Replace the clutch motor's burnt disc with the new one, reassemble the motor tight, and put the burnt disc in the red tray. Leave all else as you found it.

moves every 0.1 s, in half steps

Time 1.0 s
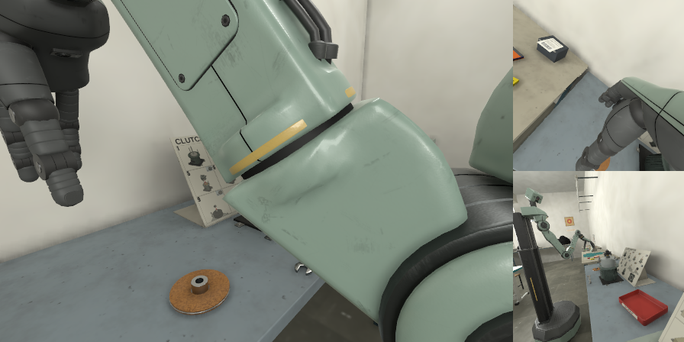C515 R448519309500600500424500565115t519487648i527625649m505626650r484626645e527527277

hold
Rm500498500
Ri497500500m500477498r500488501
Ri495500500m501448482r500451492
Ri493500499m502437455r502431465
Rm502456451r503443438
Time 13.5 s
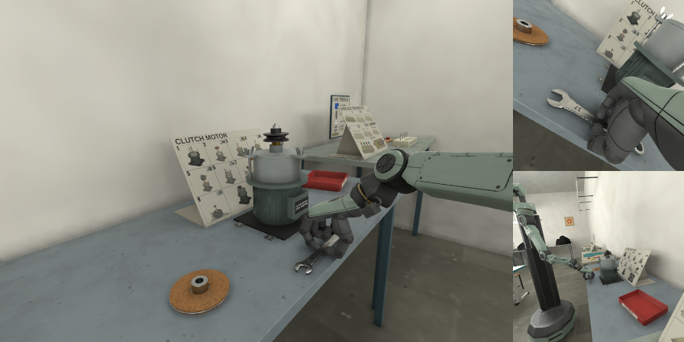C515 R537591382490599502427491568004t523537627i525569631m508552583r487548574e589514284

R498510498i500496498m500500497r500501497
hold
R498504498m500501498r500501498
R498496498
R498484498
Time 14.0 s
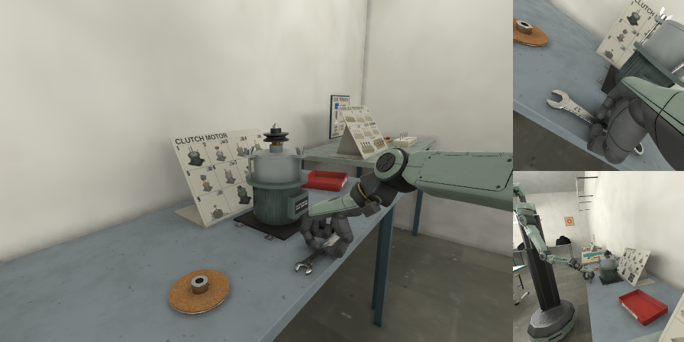C515 R537590382490600502427492568005t523537628i524568631m508553580r487550570e589515283

R498470498t500503499i501495498r500501500
R508450499500508500500
R524430501500520500500t500505498m500500499r500501499
R544420502500528500500i501495499m500501498
R564418502500532500500
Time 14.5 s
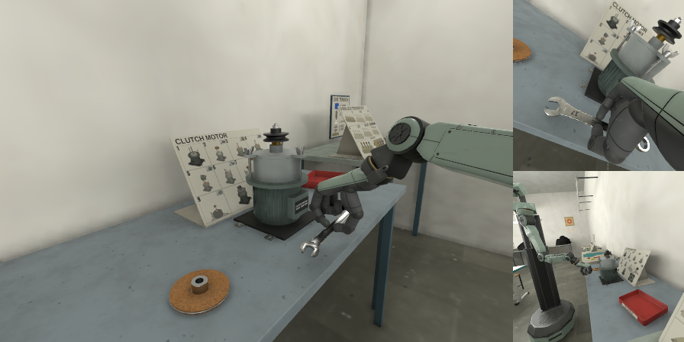C515 R544573382490599504439491579004t522537629i525567631m508554578r486551569e592517276

R558438502500526500500m500501498r500501498
R530470502500514500500
R508494501
hold
hold
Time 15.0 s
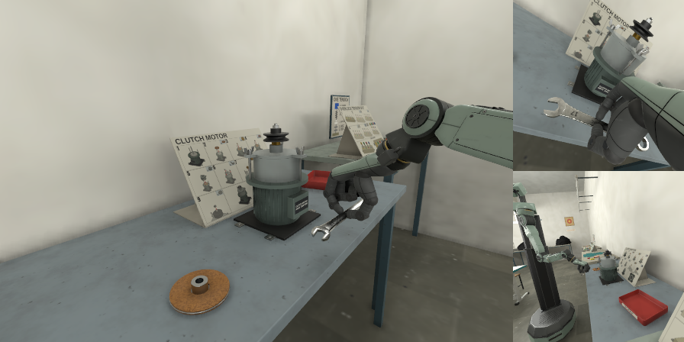C515 R550567382491599505447491584005t522537629i525567631m508554576r486552568e594518272

B502500500
B508500500
B516500499
R501502504498500500500 B525500499
R501502504 B534500499
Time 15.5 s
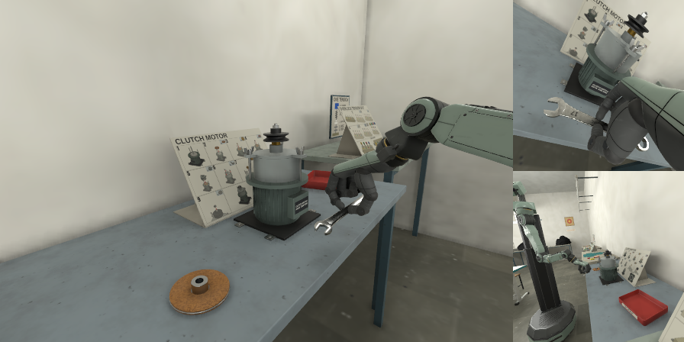C515 R552567388491599505447491584005t522537629i525567631m508554576r486552568e596518279

B541500499
B547500499
Rt501506497i500497498m500500499 B552500499
B555500500
B558500500
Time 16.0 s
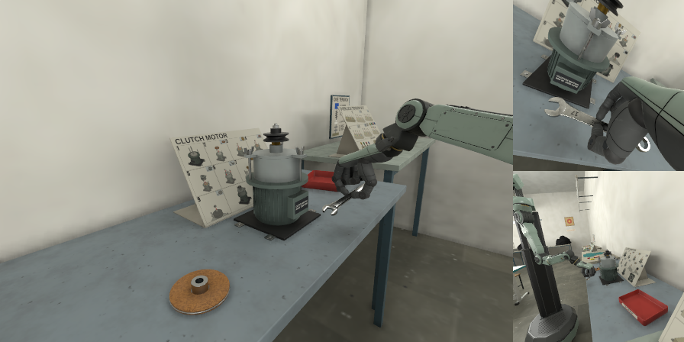C515 R565567415491599505447491585005t522537629i524567631m508554576r486552568e608518303

B560500499
B561500499
B559500499
B556500499
B552500499
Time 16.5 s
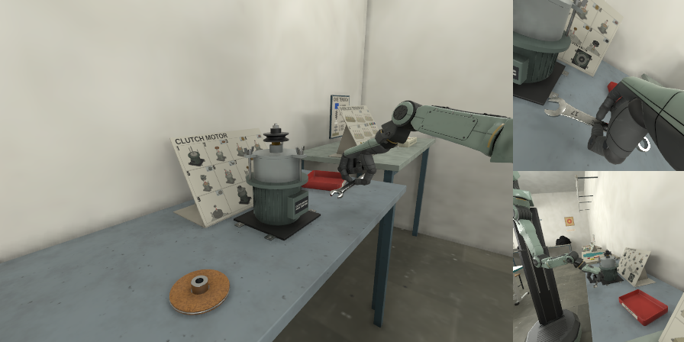C515 R580567445491599504448492585004t522537629i524567631m508554576r486552568e622518333

B548500499
B542500500
B535500500
B526500500
B518500500
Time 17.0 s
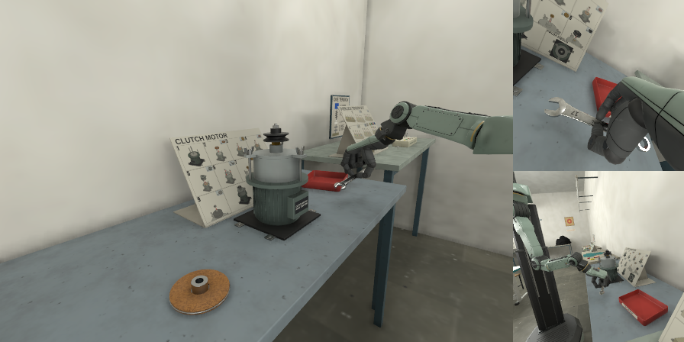C515 R588567462491599504448492585004t522537629i524567631m508554576r486552568e631518352

B510500500
hold
hold
hold
hold
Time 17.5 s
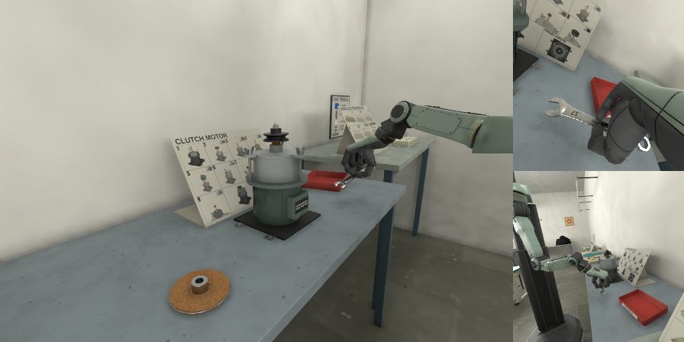C515 R589567464491599505448491585004t522537629i524567631m508554576r486552568e632518355

hold
R496496516500504500500
R490490533500508500500
R484486544500512500500
R483488552500514500500
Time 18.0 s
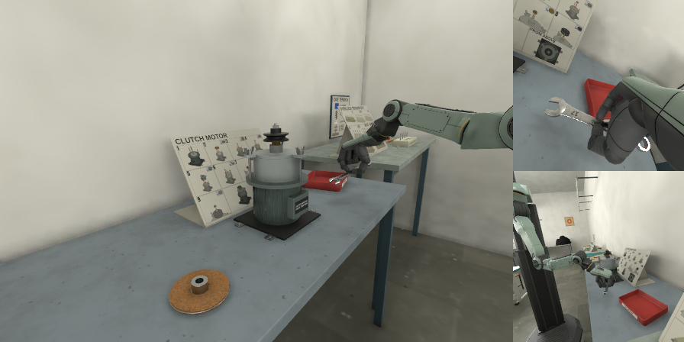C515 R587565470491599505453492588004t522537629i524567631m508554576r486552568e630517360

R479486566500518500500
R476486576500520500500
R474488579502520500500
R476492578502520500500
R479500566502518498500
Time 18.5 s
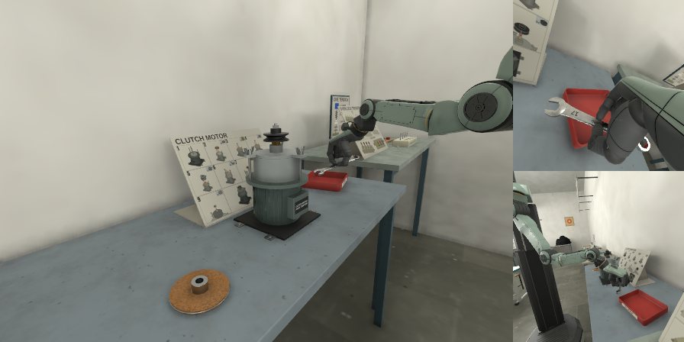C515 R580563493492600506471492595004t522537629i524567631m508554576r486552568e623508378

R483506552502514498500
R489512535502512500500
R493514519502508500500
R497518508502504500500
R499516504502504500500
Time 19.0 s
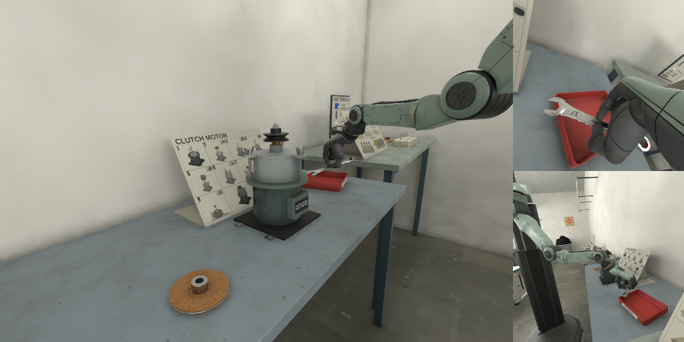C515 R578567500493600507478492597004t522537629i524567631m508554576r486552568e619502386

R500510500
hold
hold
hold
R500512500
R500526500
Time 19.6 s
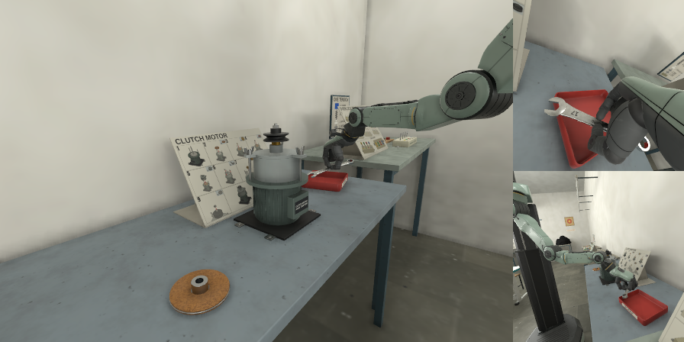C515 R578569500493599508479491597004t522537629i524567631m508554576r486552568e619502386

R500532500
R500528500
R500526500
R500524500
R500520500
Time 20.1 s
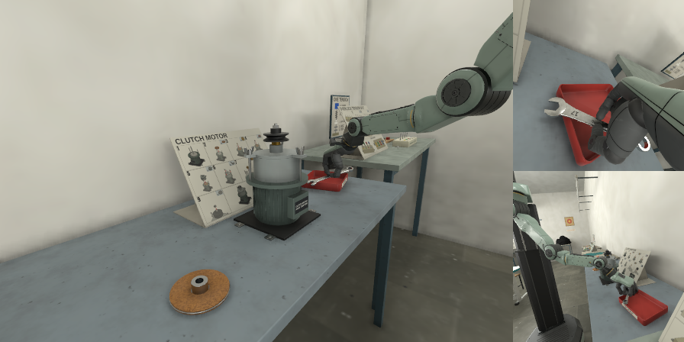C515 R577577500493599507479491597004t522537629i524567631m508554576r486552568e618500389

R500516500
R500512500
R502510498
hold
R500502500
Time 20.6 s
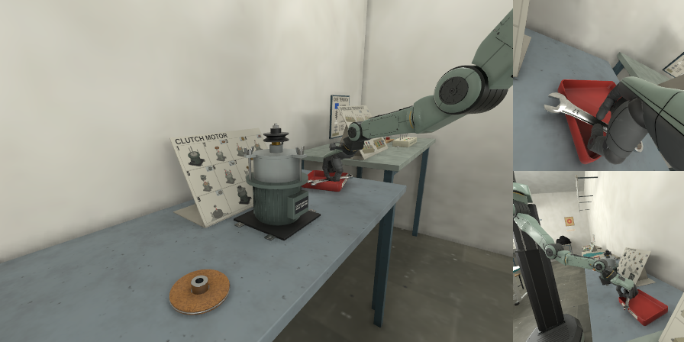C515 R578581500493599507479491597005t522538629i524568631m508554576r486552568e618499390

hold
hold
R500500500t501504498i501497499
R500502498t500501499i500499499
Rt500499500i500501500
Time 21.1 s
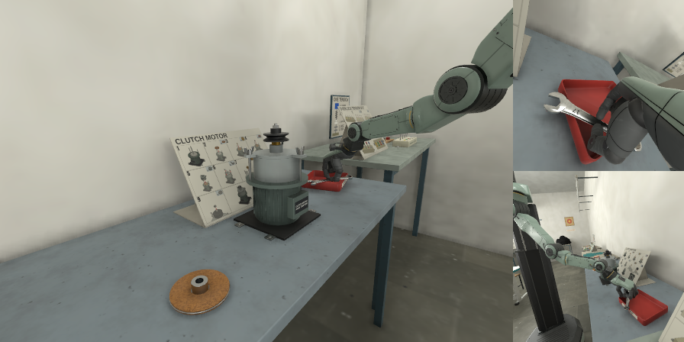C515 R578581500493599507479491597005t522538629i525568632m508554576r486552568e617499390

R500502500
R500500500t500498500i500501500
R500496500i500501500
R500492500t500497500i499504500m500499503r500499502
R500486500t500495500i499509499m500498508r500498506
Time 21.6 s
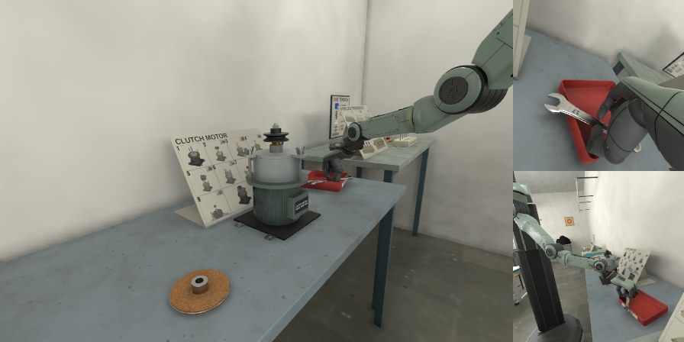C515 R577580500493599508479491597008t522535629i524570631m508554576r487551568e618499390

R500482498t500493501i499511499m500498509r500499506
R500480500t500496500m500499508r500499507
R500474500t500499500m500500506r500499506
R502470500t500502500m500501504
R502480500t500503500r500499502
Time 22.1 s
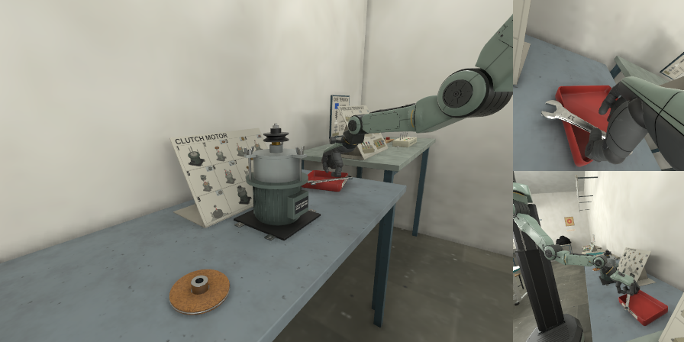C515 R578574500493599508479491597018t522530629i523581631m508552589r487549578e618501387

R500492500r500499501
hold
hold
hold
Rt500497504i499505506m500500505
Rt500486515i500518517m499502525
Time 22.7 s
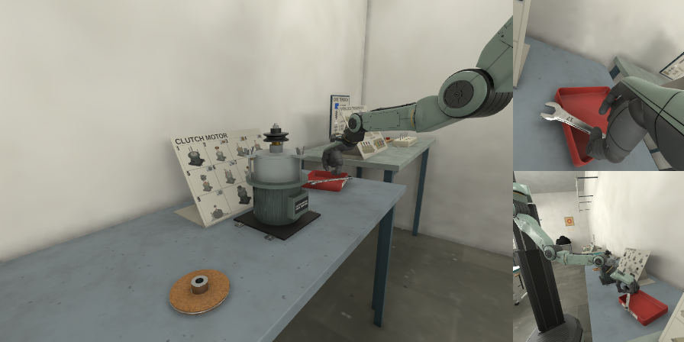C515 R578573500493599508479491597018t522531630i523583633m508552591r487548579e618501387

Rt500473519i501533518m498527549
Rt499466513i504535509m499564550
Rt499472504i506518502m501560531
Rt498485500i507506500m502541509
Rt498493498i505503499m502518500
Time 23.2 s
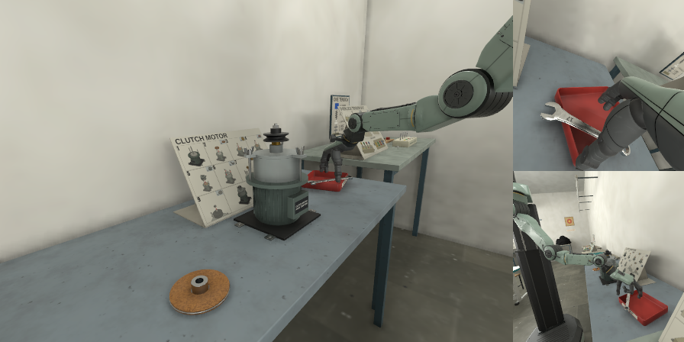C515 R578573500493599508479491597111t521490648i529622650m507617651r487548579e618501387

Ri502503499
hold
Rt500505501i500501500m500499500
R502498500500498500500t500509501i500497499m500495500
R502496500t500511501i500494500m500492500
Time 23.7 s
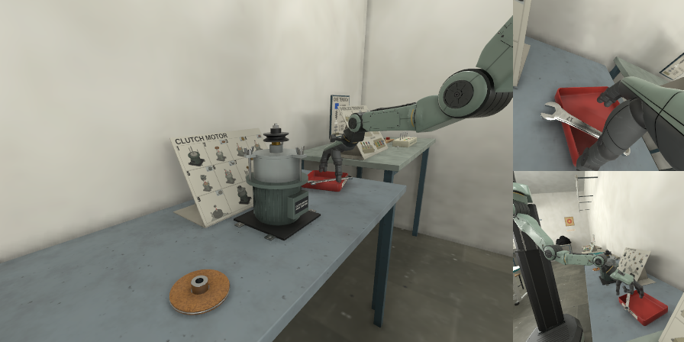C515 R578573500493599508479491597110t520493648i530621650m508623650r487548579e618501387

R502496498498498498500t500511500i500492499m500490500
R502496498t500511500i500491500m500489500
R502494500498498500500t500511500i500490500m500489500
R502496500498498500500t500510500i500490500m500490500
R502496500500498498500t500511500i500490500m500490500
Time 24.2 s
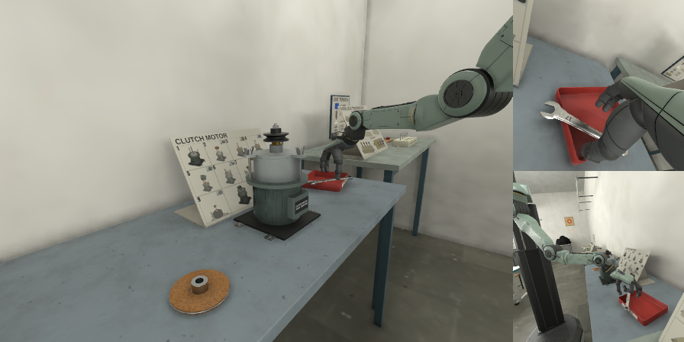C515 R578572500494600506477493597076t520510649i530605650m508606650r487548579e619501388

R502496498500498498500t500511500i500490500m500490500
R502496498t500510500i500489500m500489500
R502496500498498500500t500509500i500489500m500489500
R502496500t500508500i500489500m500489500
R504496501t500508500i500489500m500489500
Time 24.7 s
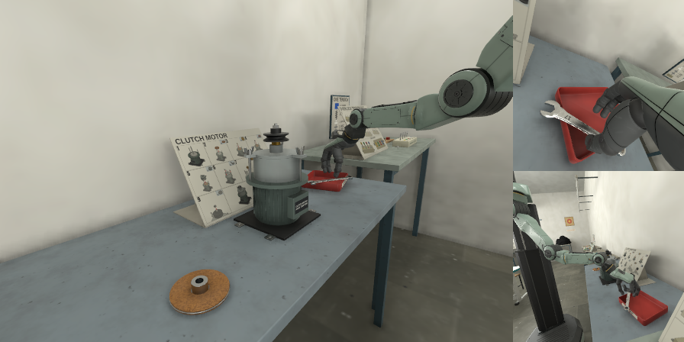C515 R579571500495600505475494597044t520526649i530588650m508589650r487548579e619501388

R504498501500498498500t500502500i500495500m500495500
R502498500t500502500i500496500m500495500
Rt500499500i500499500m500499500
R502500498498498500500t501510498i500494499m500495499r500500499
Rt500501500i500499500m500499500r500500501
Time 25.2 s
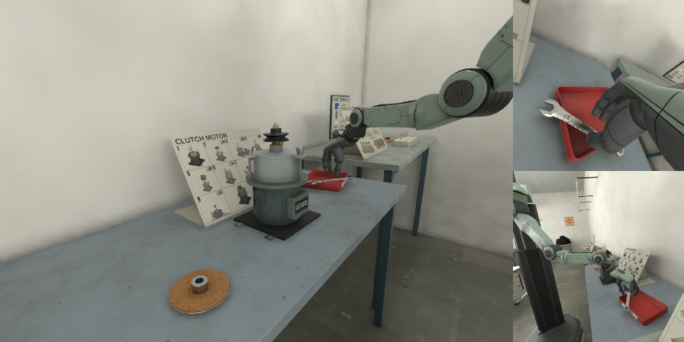C515 R579570500496600505474494596030t520531648i530579650m508581650r487548579e619501388

R502502500t500504499i500498499m500498499r500501500
R500504500t499498501i500502500m500501500r500500501
R500504500
R500504500m500501501
hold
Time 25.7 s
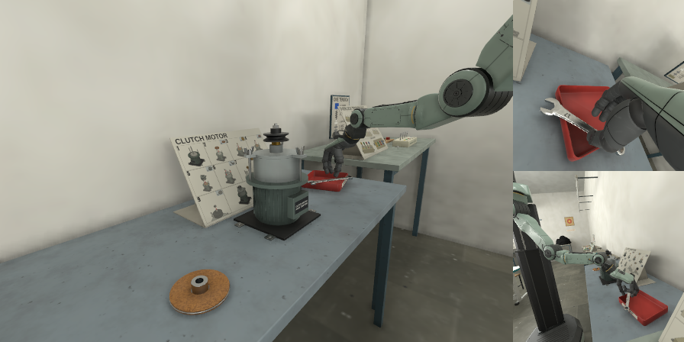C515 R579571500496600504473495596029t519532649i530580650m508580649r487548580e619500388

R500502500
R500504500
R500504500
R500504500
hold
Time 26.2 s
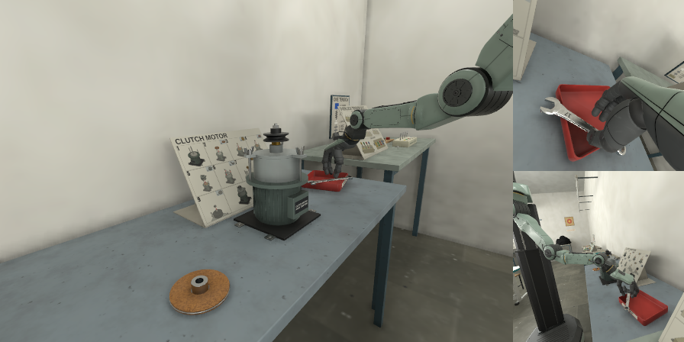C515 R579572500496600504473495596029t519532649i530580650m508580650r487548580e619500389

hold
hold
R500510498
R501520496
R500522498
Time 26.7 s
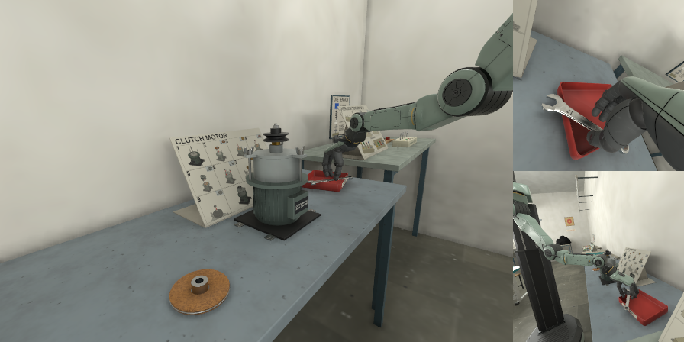C515 R580575499496600504473495596029t519532649i530580650m508580650r487548580e619500389

R500518500
R498514500
R498512500
R500506500
hold
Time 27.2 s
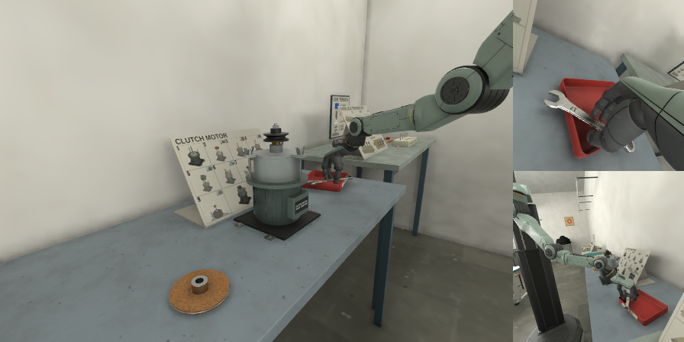C515 R579578499496600504473495596029t519532649i530580650m508580650r487548580e619499390

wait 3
Rt500504500i500498500m500496500
Rt500506500i500496500m500495500
Rm500495500
Rt500505500i500496500m500495500
Rt500504500i500496500m500495500
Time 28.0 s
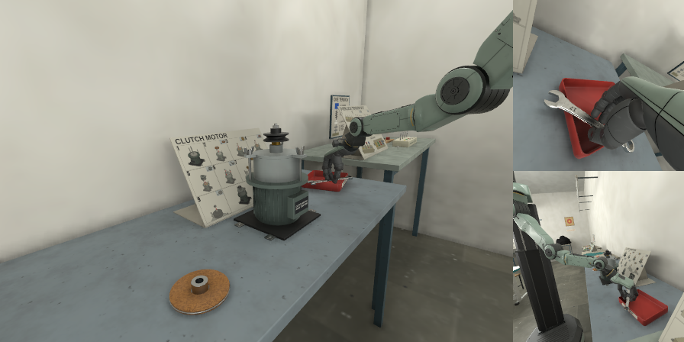C515 R579578499496600504473495596019t520538649i530576650m508575650r487548580e619499390

Rt500504500i500496500m500498500
Rt500500499i500496500m500500499
Rt500508498i500498499m500495498r500500499
Rt502523492i499491497m499488495r500500497
Rt504536485i497485494m498482492r500500496
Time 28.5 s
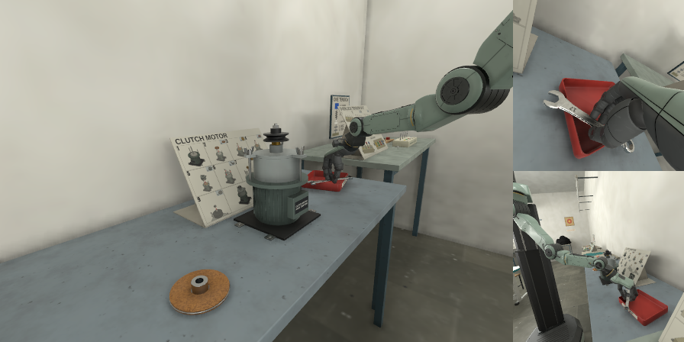C515 R579578499496600504473495596013t520540649i531572650m508572650r487548579e619499390

Rt505539482i497482493m498481490r500500496
R500498502t505537483m499480491r500500496
R500496502m500481491r500500497
R500492500r500500497
R500488498t504537483r500501497
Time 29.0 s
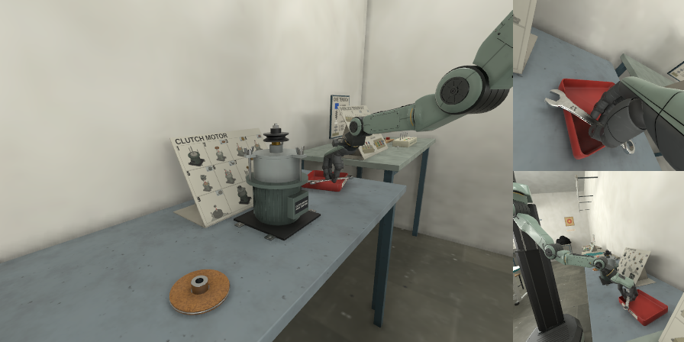C515 R579578500496600504473495596011t520542648i530572650m508572650r487548573e619499390

R500486500
R500488500r500501497
R500488500
hold
R500496500r500502499
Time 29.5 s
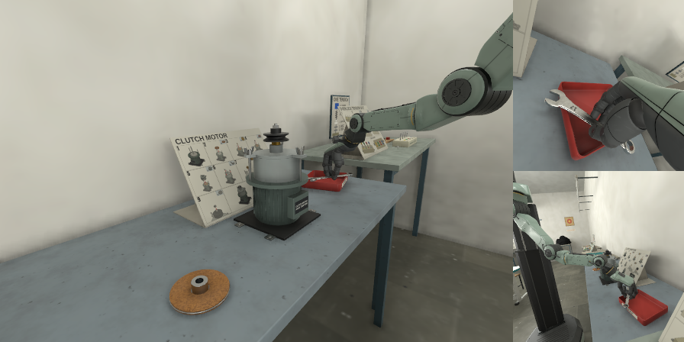C515 R579575500496600504473495596011t520542648i530572650m508572650r487550569e619500389

hold
hold
hold
R500484500500498500500
R498468498500496500500
R491456491500492500500
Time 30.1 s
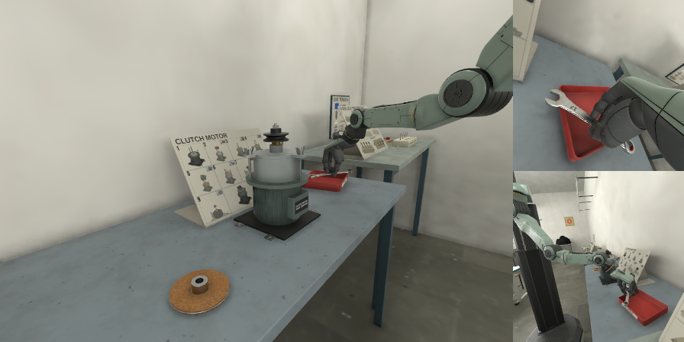C515 R579570499496600504471495596011t520542648i530572650m508572650r487551568e619501388

R482448484500488500500
R465430473500480500500
R452416464498474500500
R443412456498472500500
R439412456498472500500
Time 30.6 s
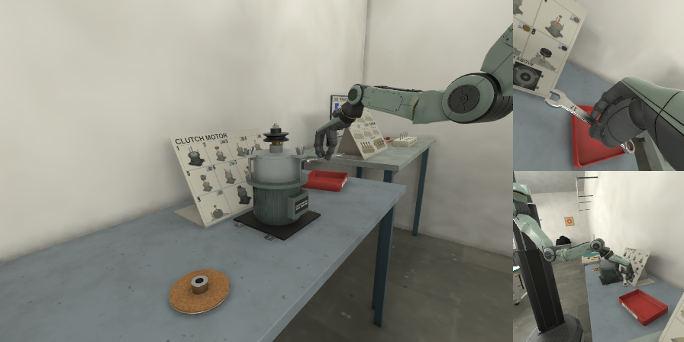C515 R567549490495600504452494587011t520542648i530572650m508572650r487551568e618504383

R439414454498472500500
R438414452498472500500
R436416451498472502500
R436418451498470502500
R434418449498470500500
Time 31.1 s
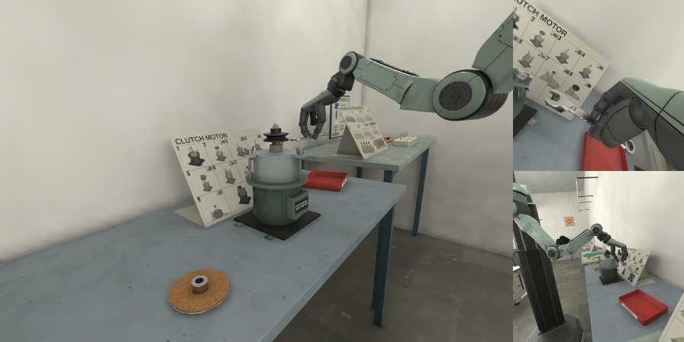C515 R550527477495600503430494571011t520542648i530572650m508572650r487551568e612502384

R430422447498472500500
R428426446498472500500
R428434446498472500500
R436450451498476502500
R447470457498480502500
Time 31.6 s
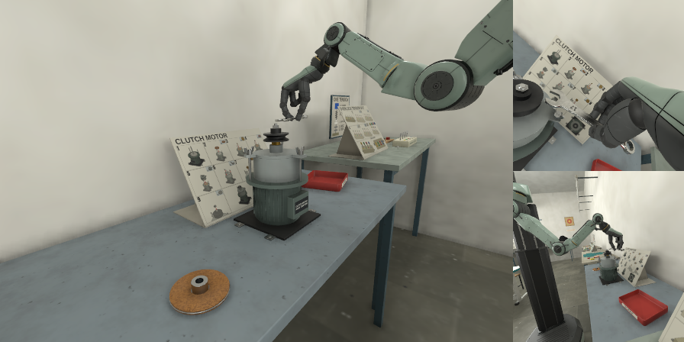C515 R532510463494600501415495552011t520542648i530572650m508572650r487551568e603497386

R463494471498486502500
R480514485498492500500
R493522493500494500500
R498520498
R500512500
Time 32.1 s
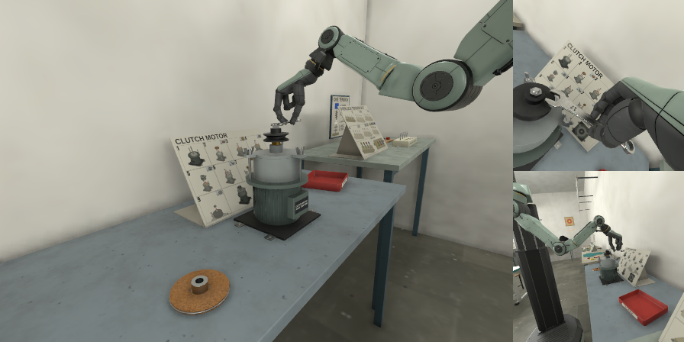C515 R528514460495600501412495547011t520542648i530572650m508572650r487551568e601497385

Rt503536483i497481492r500500499
hold
hold
R499500496498496502500
R497500492496494503500
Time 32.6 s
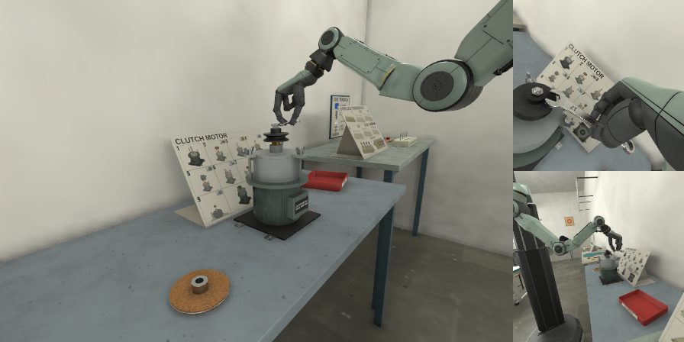C515 R527514459493600499411494545011t519542648i530572649m508572650r487551567e601497385

R498500488496496501500
R498500488
R496500487
R497500490
R499500492
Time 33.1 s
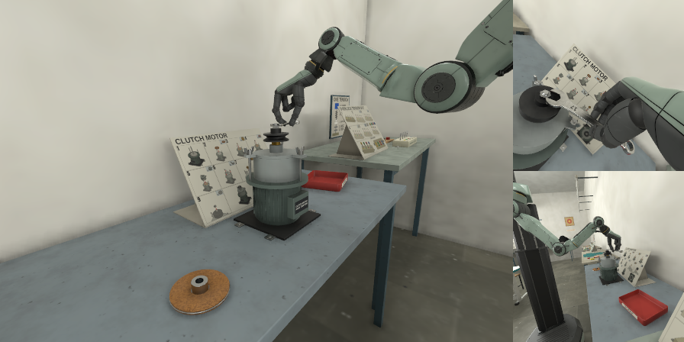C515 R526515456493600498410495544011t520542648i530572649m508571650r487551567e601498384

R499500494
R501500496
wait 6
R502498500
hold
hold
hold
R501500496
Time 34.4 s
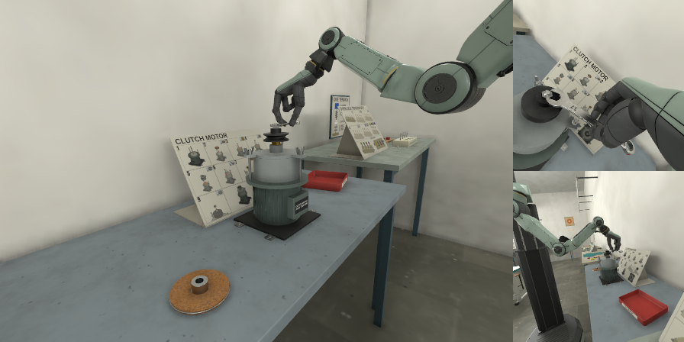C515 R526515455493600498410495544011t520542648i530572649m508571650r487551567e602498383

R499500492
R499500490
R499498492
hold
hold
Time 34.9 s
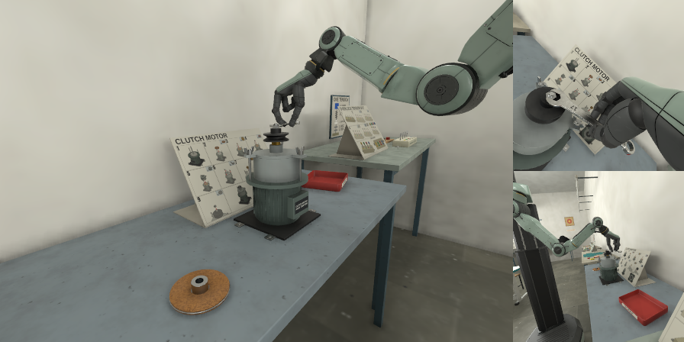C515 R526515454493600498410495544011t520542648i530572649m508571650r487551567e602499382

hold
R501498496
R499498494
R499498494
R499498496500498500500
R496500499500494500500
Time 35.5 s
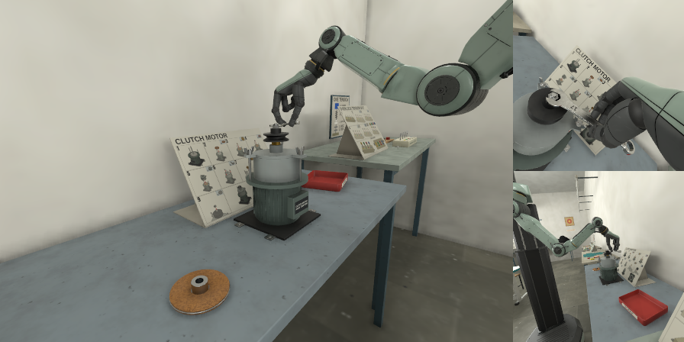C515 R525515452493600498410495543011t520542648i530572649m508571650r487551567e602499382

R494500503500490500500
R491498505500486500500
R489498505500484500500
R485498504500484502500
R481496506500484502500t501537483m499484492
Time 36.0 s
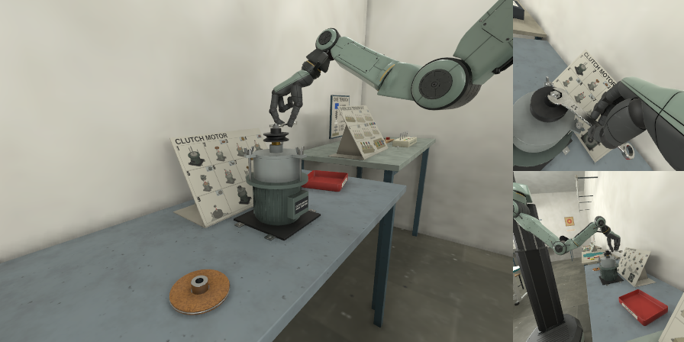C515 R524515453494600497405495531011t521540649i530571649m508568649r487551567e600496385

hold
R487498504502496502500
R492498503
hold
R492498503500498500500t501539483m499486493
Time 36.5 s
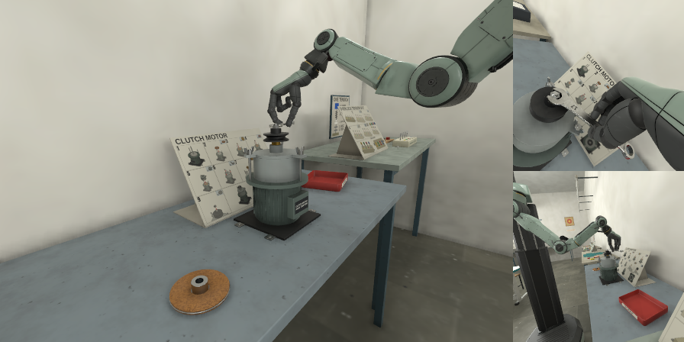C515 R523515454494600497404495528011t521540649i530571649m508569649r487551567e599495387

R485500504500490500500
R477498505500480502500
R469498506500474502500
R463498505502468502500
R457498503502462502500
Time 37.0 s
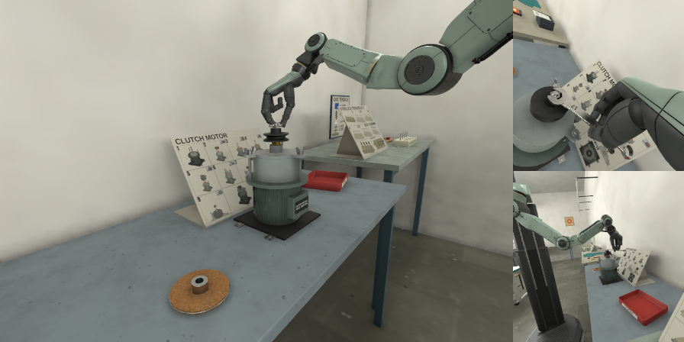C515 R517515455495600496400495505011t520540649i530571649m507569649r487551567e596488392

R456498500500458502500
R458498497500456502500t500539482
R463498493500458502500
R471496492500468502500
R488496498
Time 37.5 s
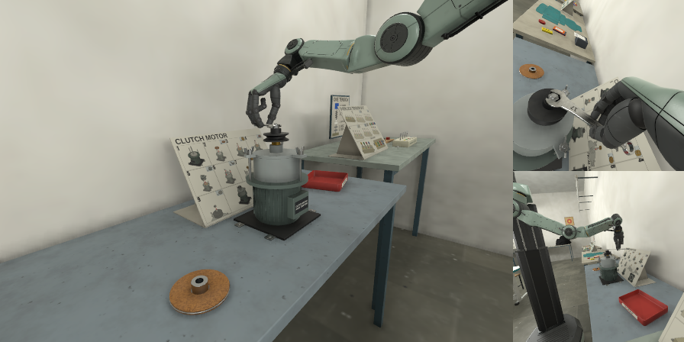C515 R506515454496600494405495471011t518541648i530571649m508571650r487551567e586470401

R499496508
R498498516
R491498521
R486498526
R485498524
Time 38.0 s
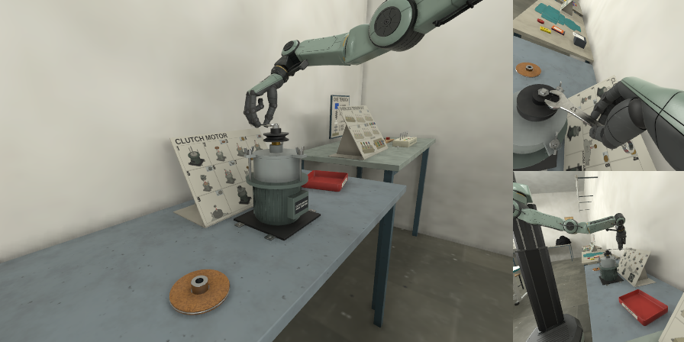C515 R505515458496600493404494471011t518541648i530571649m508571650r487551567e584461405

Rt503537484m499482491
R500496502502500500500
hold
hold
R500482500500502500500
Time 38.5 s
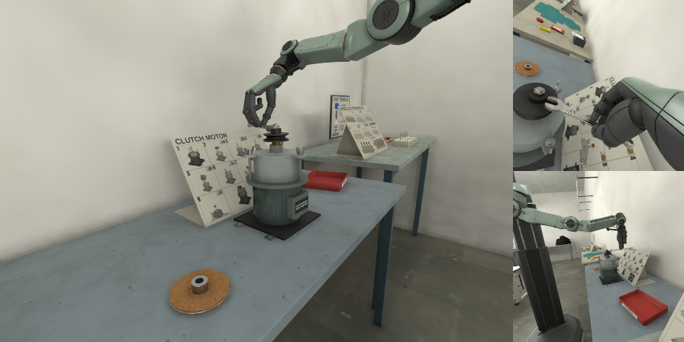C515 R504514460496600494404495471000t516556644i529562646m507565648r487551567e583457407

R502464500500504500500t506533485i498487495m500479490
R510454503500512500500t507523488i499491497m500486493
R521450509500520500500t503488505i502510504m501504502r500498506
R546468522500528500500t502491505i501507504m501500502r500497513
R574494538498536500500t502495504i501503503m501498502
